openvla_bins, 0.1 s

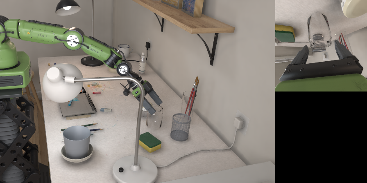R 82 69 1381, 63 77 7, 37 -38 85, 88. Camera 764, 6 -90 -43

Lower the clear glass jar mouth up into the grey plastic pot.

128 128 128 128 128 128 237
